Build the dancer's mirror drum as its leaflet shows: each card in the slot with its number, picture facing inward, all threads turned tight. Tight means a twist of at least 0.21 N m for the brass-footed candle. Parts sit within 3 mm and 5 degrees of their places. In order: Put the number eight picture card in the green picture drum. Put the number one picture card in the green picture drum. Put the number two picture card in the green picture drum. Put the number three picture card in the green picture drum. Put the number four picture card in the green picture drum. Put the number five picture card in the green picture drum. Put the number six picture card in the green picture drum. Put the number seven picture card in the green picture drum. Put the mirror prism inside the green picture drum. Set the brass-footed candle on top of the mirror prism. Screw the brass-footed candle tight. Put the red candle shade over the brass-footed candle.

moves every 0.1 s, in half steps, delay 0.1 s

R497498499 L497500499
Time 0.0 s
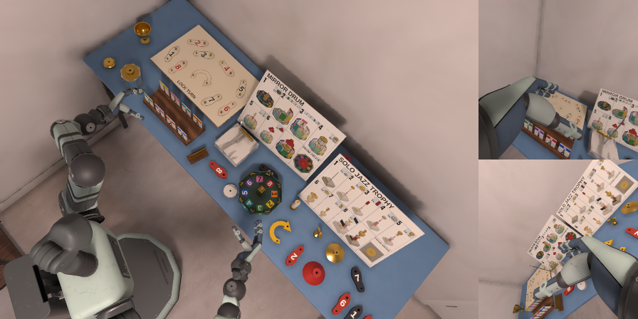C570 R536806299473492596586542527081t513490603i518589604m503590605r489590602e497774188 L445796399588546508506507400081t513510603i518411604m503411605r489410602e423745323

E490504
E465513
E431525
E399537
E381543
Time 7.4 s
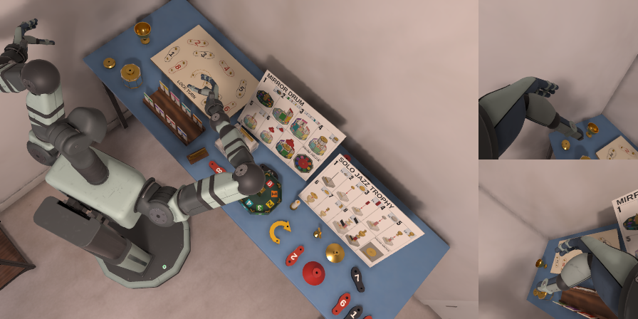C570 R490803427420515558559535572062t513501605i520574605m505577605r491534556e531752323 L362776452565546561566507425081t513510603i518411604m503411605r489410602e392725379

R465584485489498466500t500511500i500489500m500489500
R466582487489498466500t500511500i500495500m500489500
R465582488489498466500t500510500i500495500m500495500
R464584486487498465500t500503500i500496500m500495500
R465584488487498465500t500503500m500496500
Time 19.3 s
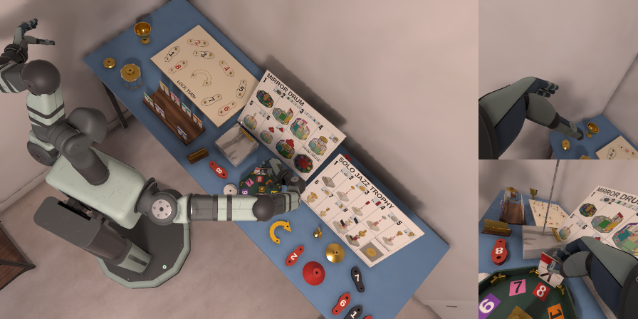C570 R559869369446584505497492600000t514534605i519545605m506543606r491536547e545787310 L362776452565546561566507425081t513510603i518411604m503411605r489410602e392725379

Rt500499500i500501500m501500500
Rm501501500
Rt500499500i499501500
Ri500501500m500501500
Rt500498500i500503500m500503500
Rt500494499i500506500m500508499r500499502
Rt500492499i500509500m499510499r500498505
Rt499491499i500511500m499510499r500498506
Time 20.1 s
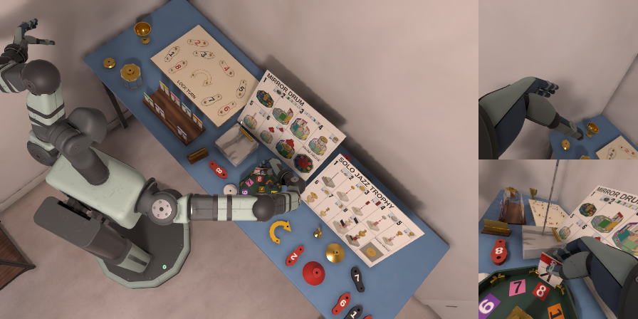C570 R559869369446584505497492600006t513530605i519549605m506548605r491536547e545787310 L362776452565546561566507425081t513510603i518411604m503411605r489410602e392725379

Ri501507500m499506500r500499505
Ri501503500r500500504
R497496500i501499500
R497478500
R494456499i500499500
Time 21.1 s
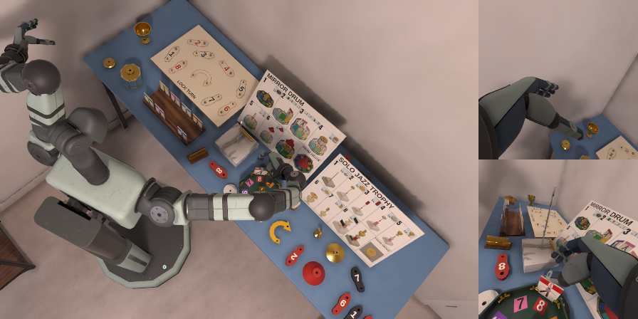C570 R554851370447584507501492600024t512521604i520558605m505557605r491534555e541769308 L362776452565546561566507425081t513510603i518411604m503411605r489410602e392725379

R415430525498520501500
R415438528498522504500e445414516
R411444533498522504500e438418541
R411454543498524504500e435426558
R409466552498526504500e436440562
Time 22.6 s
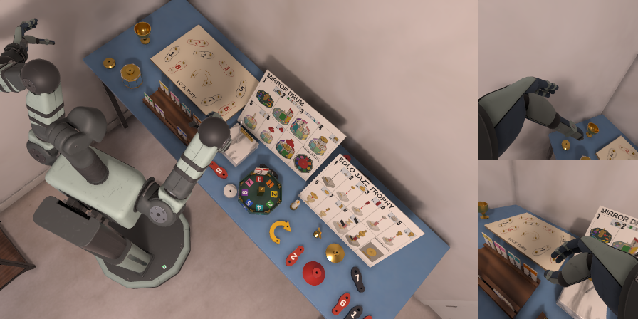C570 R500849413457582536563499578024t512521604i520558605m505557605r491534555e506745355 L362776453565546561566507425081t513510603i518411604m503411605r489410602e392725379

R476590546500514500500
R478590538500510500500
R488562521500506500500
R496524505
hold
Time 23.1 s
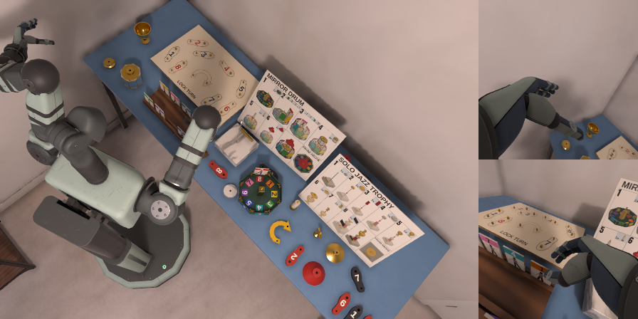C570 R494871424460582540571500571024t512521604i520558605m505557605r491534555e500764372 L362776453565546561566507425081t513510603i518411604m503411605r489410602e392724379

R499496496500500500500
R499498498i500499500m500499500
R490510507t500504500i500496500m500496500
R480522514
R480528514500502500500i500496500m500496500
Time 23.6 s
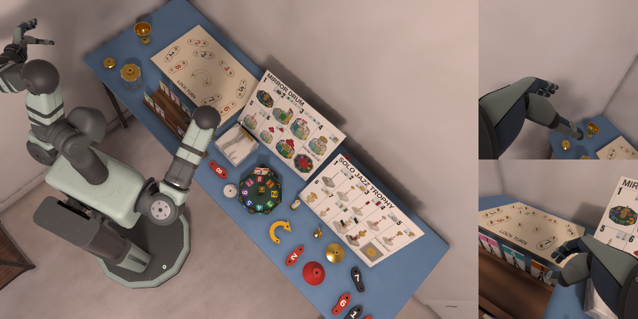C570 R493872425460582541571500571022t512521604i520556605m505556605r491534555e500765373 L362776452565546561566507425081t513510603i518411604m503411605r489410602e392724379

R489528508t500503500i500496500m500496500
R494520502t500503500i500496500m500496500
R499510498t500503500i500495500m500496500
R500504497t500503500i500495500m500496500
Rt500503500i500495500m500496500
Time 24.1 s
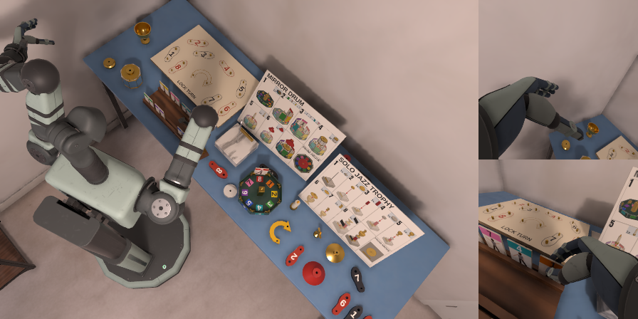C570 R490878427460582541571500570011t513527604i520550605m505550605r491534555e498771376 L362776453565546561566507425081t513510603i518411604m503411605r489410602e392724379

Rt500503500i500495500m500496500
Rt500504500i500495500m500495500
Rm500495500
Rt500504500
R499492498t500504499i499497499m500499499
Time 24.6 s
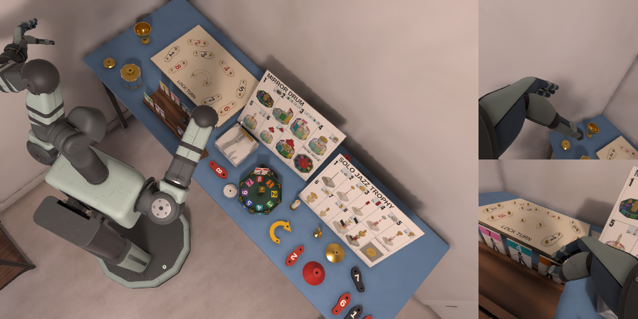C570 R490878427460582541571500570001t513530604i521544606m505544605r491534555e498771376 L362776453565546561566507425081t513510603i518411604m503411605r489410602e392724379

R499480498t501510497i498495498m499497498r500500498
R499446498t501514494i498493497m499495496
R500410497r500500498
R502392496t502514495i498492497m500493497r500500498e483404455
R507388493r500500498e484406445
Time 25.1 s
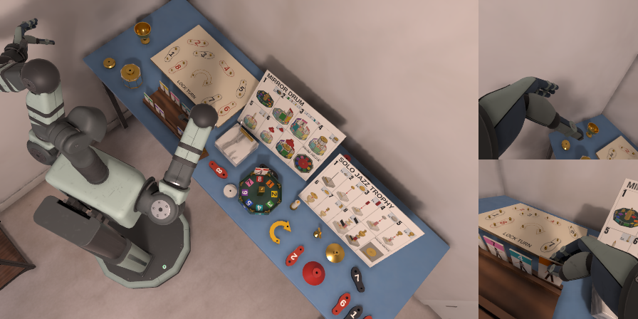C570 R491868427460582541572500570000t512532604i520542605m505544605r491534553e498762372 L362776453565546561566507425081t513510603i518411604m503411605r489410602e392724379

R520394483r500500498e494414436
R534398476501500502500r500500498e509422425
R544404469
R550406467i497493497m499493496r500500498
R551406464
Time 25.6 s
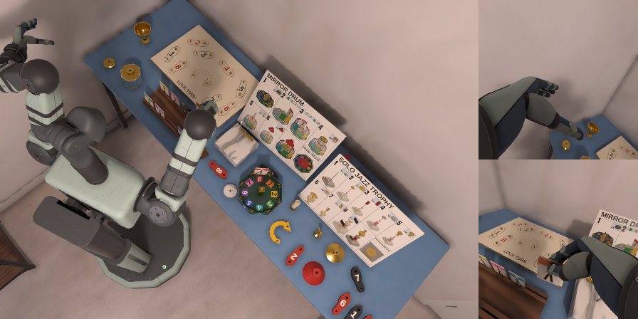C570 R497840423460582542572500570000t513532604i521542605m506543605r491534550e497739354 L362776453565546561566507425081t513510603i518411604m503411605r489410602e392724379

R551406464501500502500r500501498
R552408463
R554410462501500502500
R562416459r500501499
R568428455501500502500e503486424
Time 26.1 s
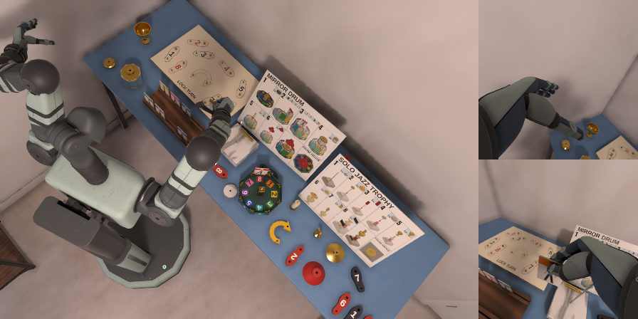C570 R511816414459581542572500569000t513532604i520542605m506543605r491535548e499728329 L362776452565546561566507425081t513510603i518411604m503411605r489410602e392724379

R575444450e484488463
R584456446501502502500e474488491
R586474442e499498496
R590488440e524508493
R591502438503500500500e535516505
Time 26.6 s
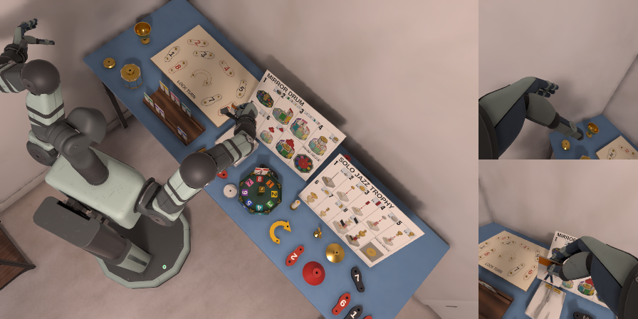C570 R531803401459580543573500569000t513532604i520542605m506543605r491536547e497725318 L362776453565546561566507425081t513510603i518411604m503411605r489410602e392724379

R593512437504502502500e541522520
R590526440e550530529
R585538443501502502500e560540533
R578552448e570550527
R570562451501500502500e576556503
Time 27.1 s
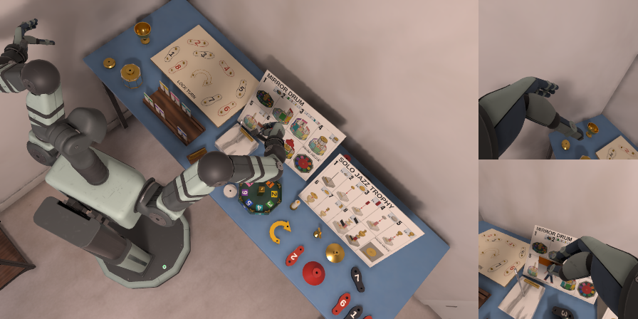C570 R555807385458579545573500568000t513532604i520542605m506543605r491536547e509731323 L362776452565546561566507425081t513510603i518411604m503411605r489410602e392725379

R567574453e578562486
R561578455503502500500i499494498
R559580459
R557582460
R546584461500502500500
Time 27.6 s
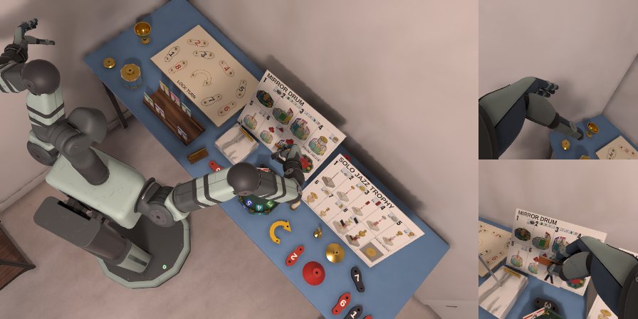C570 R573827374458578546574500568000t513532604i521543606m506543605r491536547e528747320 L362776452565546561566507425081t513510603i518411604m503411605r489410602e392724379

R530584462e546572468
R507580465
R488572472502500499500
R476566476
R474562477
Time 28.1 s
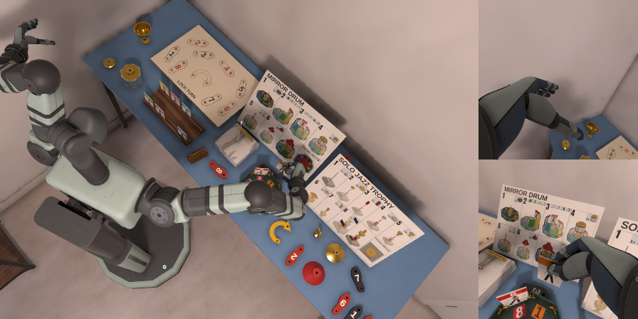C570 R579849364457578546574500568000t513532604i521542606m506543605r491536547e539764313 L363776452565546561566507425081t513510603i518411604m503411605r489410602e392724379

R480540485
hold
hold
hold
R498498494506504505500
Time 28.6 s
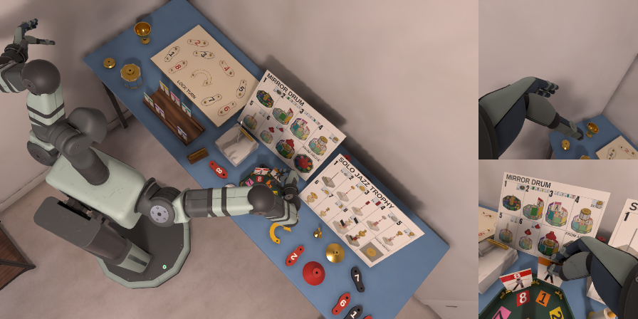C570 R576858361458578547574500567000t513532604i521542606m506543605r491536547e541769312 L362776452565546561566507425081t513510603i518411604m503411605r489410602e392724379

R500498486514510510500
R499500481518512512500
R499502484518510512500
R498510490512506506500
R498516497
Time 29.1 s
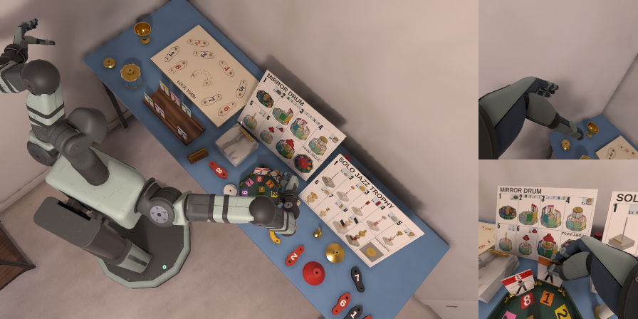C570 R576858359455567559579499561000t513532604i521542606m506543605r491536547e542774305 L363776452565546561566507425081t513510603i518411604m503411605r489410602e392724379

R500516503
R503514505
R506512505
R507510503
R504506499
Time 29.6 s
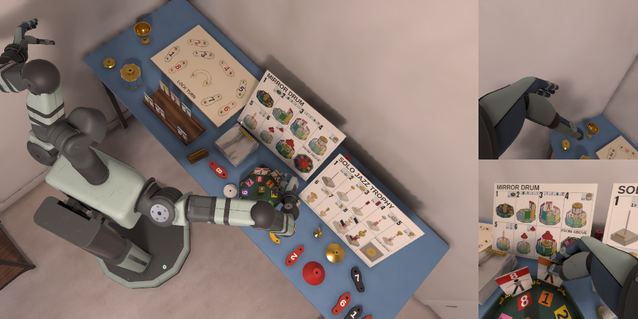C570 R577862360456567559579498561000t513532604i521542606m506543605r491536547e543779303 L362776452565546561566507425081t513510603i518411604m503411605r489410602e392724379

R500506497499500498500
R494506499494500495500
R492506503490500490500
R487508509485500486500
R484514511481500484500
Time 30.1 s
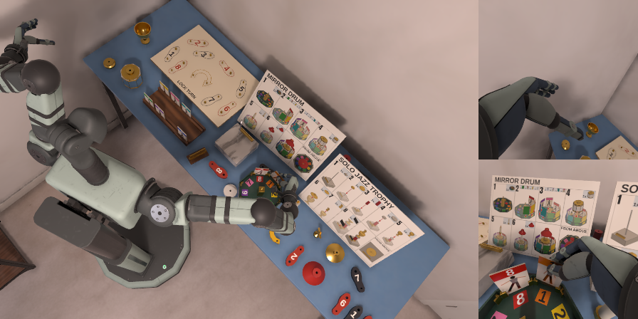C570 R577865360459572556579497561000t513532604i521542606m506543605r491536547e543779304 L362776452565546561566507425081t513510603i518411604m503411605r489410602e392724379

R485516510485500486500
R489514505491498491500
R489508505498490497500
R488500511499480498500
R483498514500470500500
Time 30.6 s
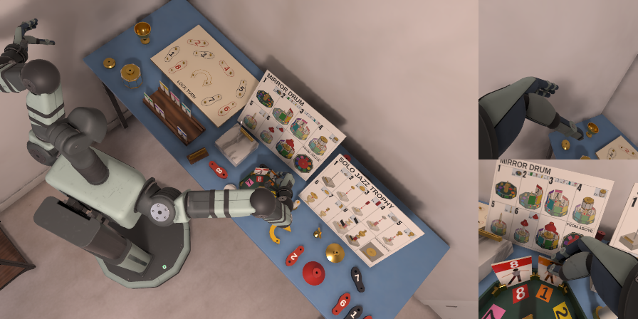C570 R574869362463580548576496565000t513532604i521542606m506543605r491536547e543776311 L362776452565546561566507425081t513510603i518411604m503411605r489410602e392724379

R478496521500464500500
R475496520500462500500
R474496518500460500500
R473498514500460500500t503514494
R472498512502462499500
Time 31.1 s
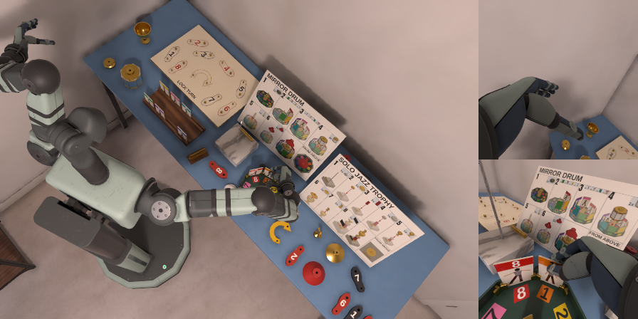C570 R569869367449580532550497586000t513532604i521542606m506543605r491536547e544781314 L362776452565546561566507425081t513510603i518411604m503411605r489410602e392724379

R471496511503462500500
R471496511501460502500
R469498507500460500500
R470498506500464500500
R480498502500478500500
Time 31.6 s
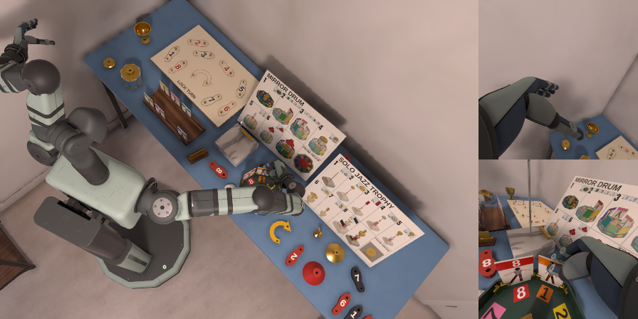C570 R561869369441580513517496598000t514532604i521542606m506543605r491536547e545788317 L362776452565546561566507425081t513510603i518411604m503411605r489410602e392724379

R492496499500490500500
R496496498
hold
Rt501511496i498495498m499495497
Rt500504499i499498499m500498499
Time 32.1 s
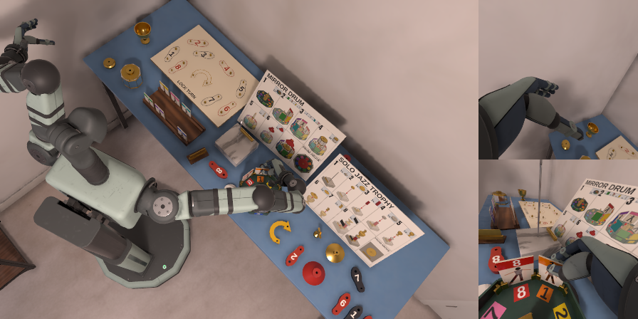C570 R560868369440579509509496599000t514532604i521542606m506543605r491536547e545791318 L362776452565546561566507425081t513510603i518411604m503411605r489410602e392724379

Rt500499500i500501500m500501500
R497498500
Rt500499500m500501500
Ri500501501m500501500
Rt500497500i500503501m500503500
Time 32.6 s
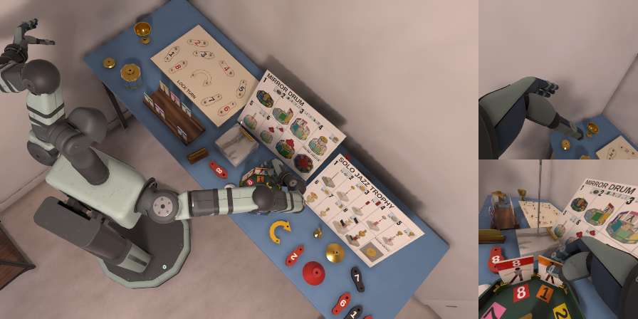C570 R560868369440579509510496599002t513529604i521544606m506544605r491536547e545791318 L362776452565546561566507425081t513510603i518411604m503411605r489410602e392724379

Rt500493500i500510501m500508500r500499502
Rt500490500i499508499m500511500r500498505
Rt500491500i500513499m499510500r500498506
Rt500495500i499508498
Rt500499500i500506499r500500503
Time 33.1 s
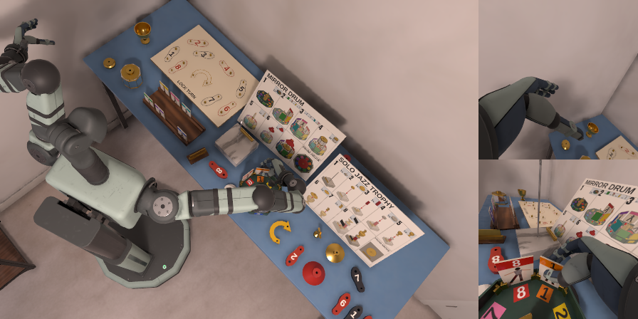C570 R560868369440579509510496599023t513520604i520554606m506556605r491534552e545791318 L362776452565546561566507425081t513510603i518411604m503411605r489410602e392724379

Rt500502500r500500502
hold
R497494500r500500501
R497476500
R493456500
R473434504500502500500
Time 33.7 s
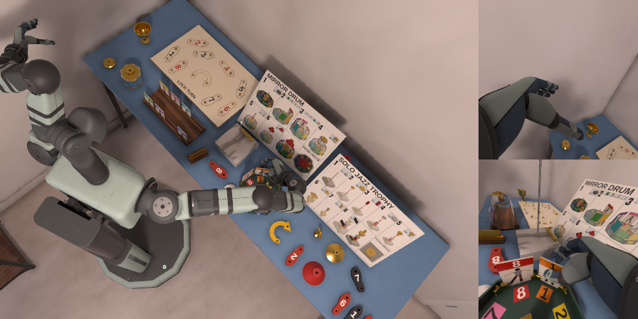C570 R560867369440579509510496599024t513521604i520558605m505557605r491534555e545789318 L363776452565546561566507425081t513510603i518411604m503411605r489410602e392724379

R451424507500506500500
R423446512500510500500
R401482516499512498500
R389502517497514500500
R389504517498514501500
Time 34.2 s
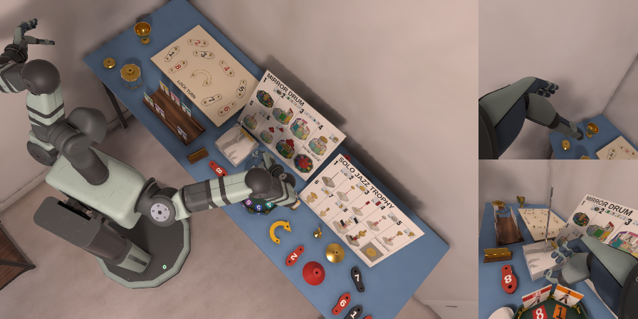C570 R546854372441580513516496599024t513521604i520558605m505557605r491534555e538767326 L362776452565546561566507425081t513510603i518411604m503411605r489410602e392724379

R390504521498514501500
R389506527498514501500
R393504536498514501500
R396504544497514500500
R402506552499516498500
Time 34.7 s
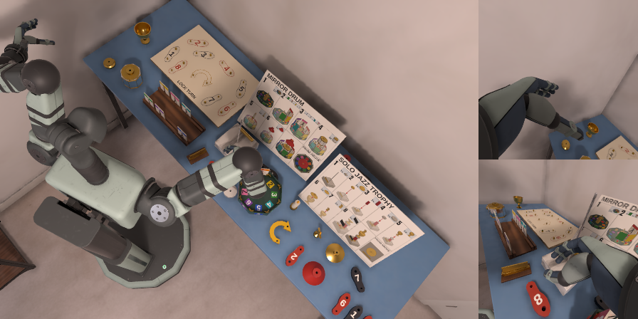C570 R518856379443580519529498596024t513521604i520558605m505557605r491534555e530758338 L362776452565546561566507425081t513510603i518411604m503411605r489410602e392724379

R405506559500516500500
R411506565500516500500e451504573
R416506569497516500500
R417506573497516500500
R416506576500516500500
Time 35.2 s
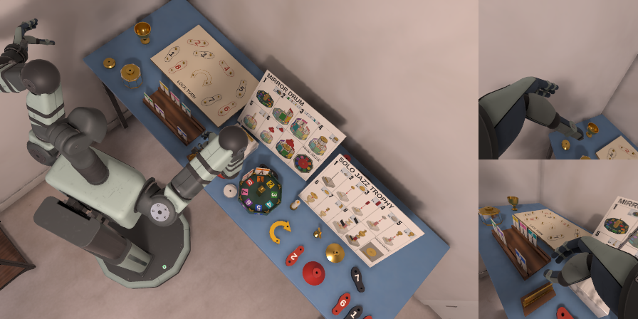C570 R494858395447581526543499590024t513521604i520558605m505557605r491534555e518757355 L362776452565546561566507425081t513510603i518411604m503411605r489410602e392724379

R422506577500516500500
R427506581499516498500
R435506585499516498500e380486538
R443504589500516500500e435500519
R453504594500516500500e485516513
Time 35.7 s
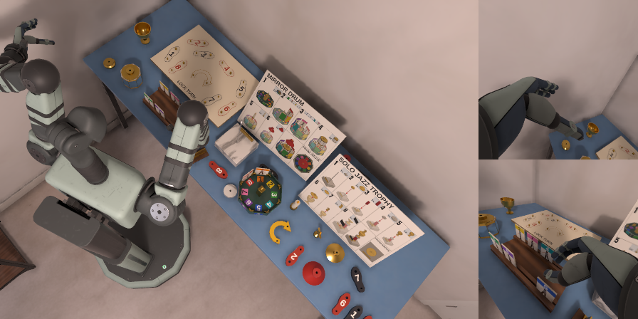C570 R474860417451581532554500584024t513521604i520558605m505557605r491534555e488754371 L362776453565546561566507425081t513510603i518411604m503411605r489410602e392724379

R461504598499516498500e494528519
R468504601499516498500e493540525
R466504602499514498500e492550527
R466506602499514498500e496562529
R467510599499514498500e495574531
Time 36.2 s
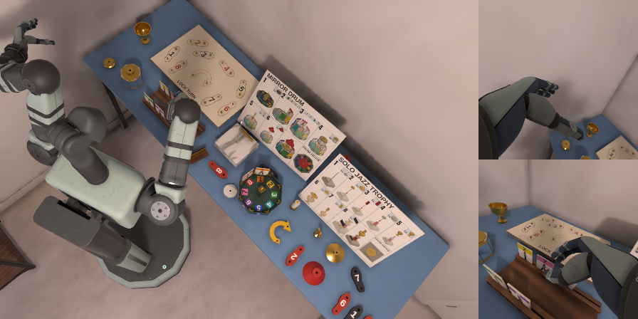C570 R463861444456581537565500576024t513521604i520558605m505557605r491534555e485762376 L362776453565546561566507425081t513510603i518411604m503411605r489410602e392725379

R469534585500512500500e486590532
R471552567500508500500e481600528
R482540537e487570516
R495514511502502499500e496530505
hold
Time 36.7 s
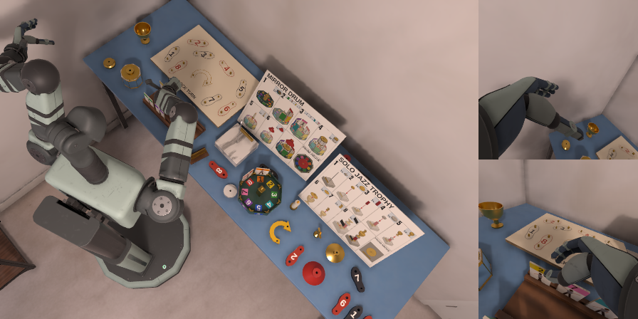C570 R455870464459582540571501570024t513521604i520558605m505557605r491534555e482783383 L362776453565546561566507425081t513510603i518411604m503411605r489410602e392725379

hold
hold
hold
R503500498
R505500497
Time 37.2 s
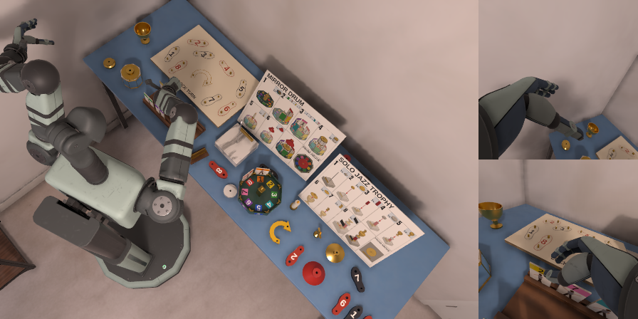C570 R455870464460582541571500570024t513521604i520558605m505557605r491534555e482783383 L362776453565546561566507425081t513510603i518411604m503411605r489410602e392725379

R505500497
hold
hold
hold
R485514506t499503500i500497500m500498500e493528505
R472528512t499504500i500495500m500496500e489552508
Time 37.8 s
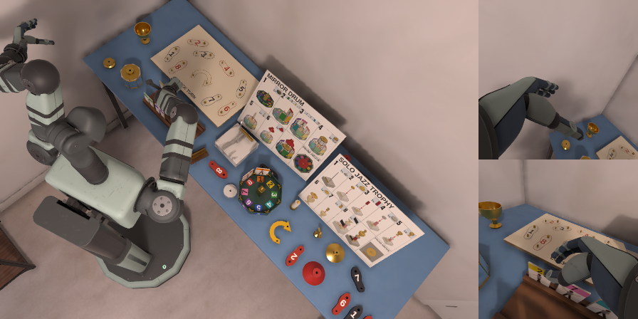C570 R456870464460582541571500570024t513521604i520558605m505557605r491534555e482783383 L362776453565546561566507425081t513510603i518411604m503411605r489410602e392725379

R474534511t500504500i500495500e489556508
R486530508t500504500i500495500m500496500e493546505
R494520502502500499500t500504500i500495500m500496500e497530502
R499510498t500504500i500495500m500496500e501518502
Rt500504500i500494500m500496500e500508500
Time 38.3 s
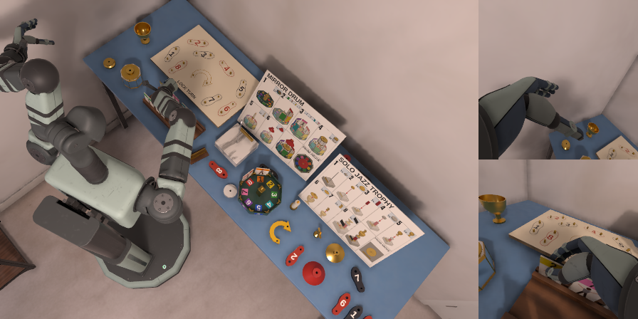C570 R451878467460582541571500570012t513527604i520551606m505552605r491534555e480794384 L362776453565546561566507425081t513510603i518411604m503411605r489410602e392724379

R502500496t500504500i500494500m500496500
Rt500504500i500494500m500496500
Rt500504500m500495500
Rt500499500i500498499m500495500
Rt500502499i499496499m500500499
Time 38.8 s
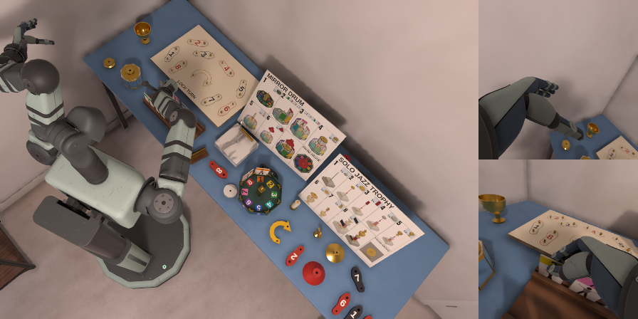C570 R451878467460582541571500570001t513531605i521544606m505546605r491534555e480795384 L362776453565546561566507425081t513510603i518411604m503411605r489410602e392724379

R500490497t501509497i498495498m500499498r500500499
R500476497t501516495i498494498m500497498r500500497
R502438499t502517494i498493497m500496498
R502404496t501514495i498491497m499495498
R504384492m499494497r500500498
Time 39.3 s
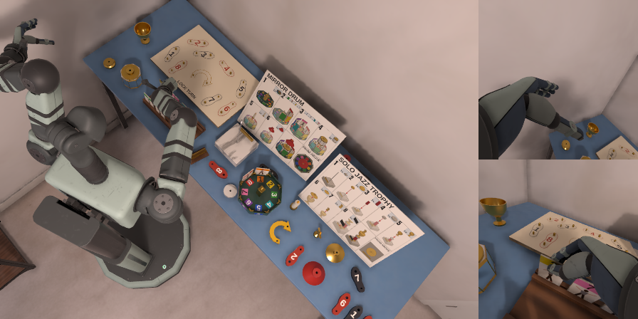C570 R451873467460582541571500570000t513533604i520543606m506545604r491534553e482790384 L362776453565546561566507425081t513510603i518411604m503411605r489410602e392725379

R512386482r500500498
R530398462t502514495r500500498
R545416442e552414459
R555426429r500501498e558418450
R559430424501502502500
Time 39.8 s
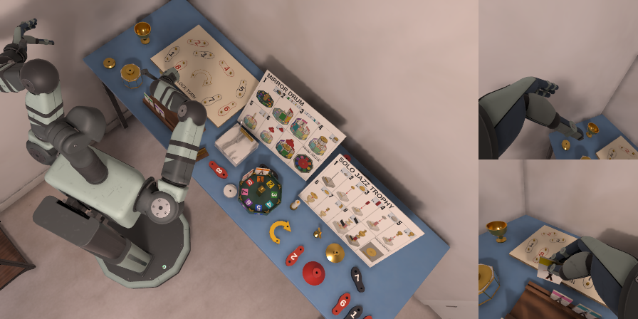C570 R457846460460582541572499570000t512533604i521542606m505545605r491534550e491767377 L362776453565546561566507425081t513510603i518411604m503411605r489410602e392724379

R559432424
R559430424r500501498
R561432423
R562434422
R567440421501500502500
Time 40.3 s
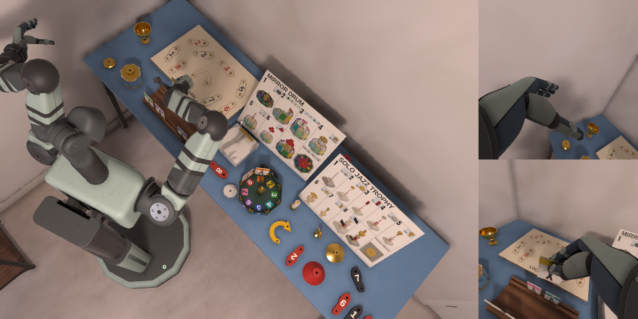C570 R472828441460581543572499569000t512533604i521542606m505545605r491536548e507750359 L362776453565546561566507425081t513510603i518411604m503411605r489410602e392724379

R572448422501502502500
R578460423
R584472424e571518389
R588482424501500502500e576542386
R590492427501502502500e572560383
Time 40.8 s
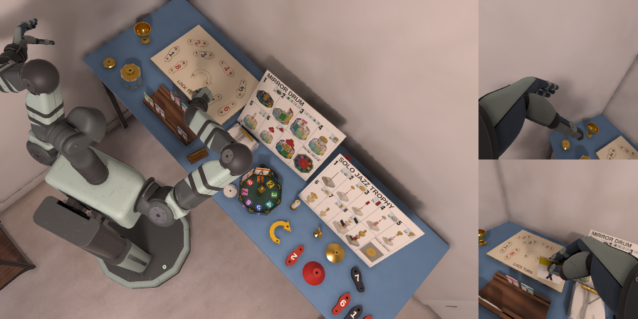C570 R492816421460581544573499568000t512533604i521542606m505545605r491536547e524746331 L362776453565546561566507425081t513510603i518411604m503411605r489410602e392725379

R591496428e560572384
R591498428t503514494i498493497m500493496
R591498428501502502500
R590500430e528614397
R591504431e518628414
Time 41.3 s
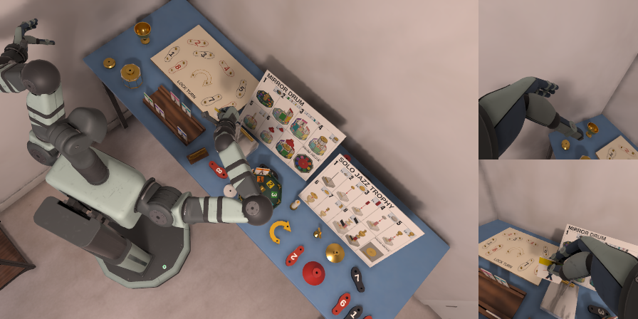C570 R516815402459580545574500567000t512533604i521542605m506544604r491536547e539766300 L362776452565546561566507425081t513510603i518411604m503411605r489410602e392725379

R593512434500502500500
R596520438
R595524441502502499500
R594532446e482568461
R595540451501502502500
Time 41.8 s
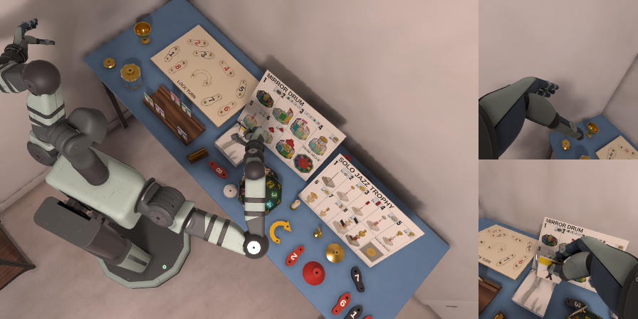C570 R541819386459579546575500566000t513532604i521542605m506544604r491536547e539796282 L362776452565546561566507425081t513510603i518411604m503411605r489410602e392725379

R594546456
R593548459t503514495m498493496
R593550459
R591550458502502499500
R583556459
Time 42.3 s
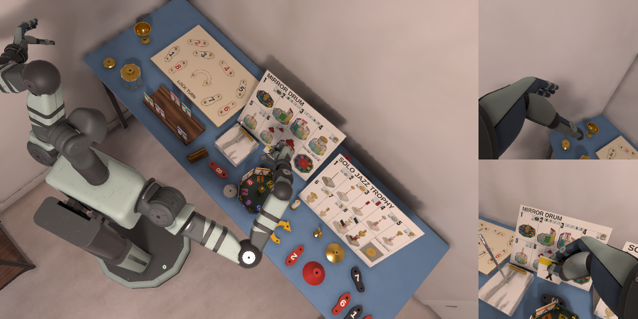C570 R566831374458578547575501566000t513532604i521542605m505544604r491536547e536804277 L362776452565546561566507425081t513510603i518411604m503411605r489410602e392725379

R566562458
R532568463
R500572468500502500500
R479572473
R474564477
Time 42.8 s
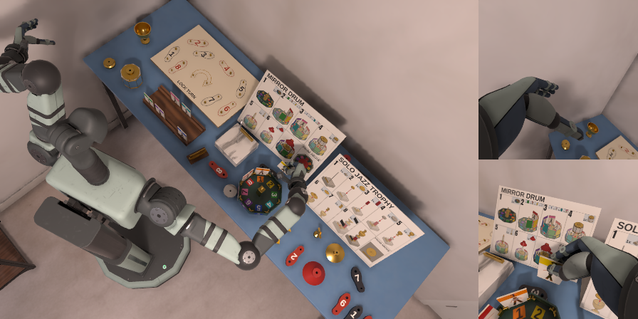C570 R580848364459578547576500565000t513532604i521542605m504544604r491536547e534807275 L363776452565546561566507425081t513510603i518411604m503411605r489410602e392725379

R480540485
R491514494
hold
hold
hold
